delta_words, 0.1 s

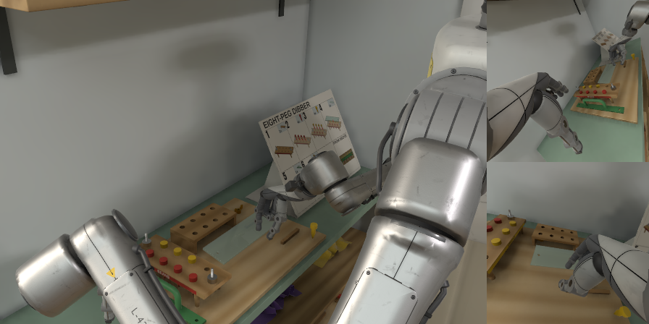R 66 670 999, -27 95 -18, -56 0 83, 15, tips 15 29 134, 16 73 136, 7 47 79, -11 44 71. L -205 540 643, 6 93 35, 12 35 -93, 104, tips 9 10 133, 25 -112 135, 7 -113 135, -11 -113 131. Camera 759, 1 44 90, 100 -2 0

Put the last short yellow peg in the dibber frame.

R right 46 down 5 away 26 cw 2 open 1t500500500i500500500m500500501r500500500 L right 0 tipaway 0
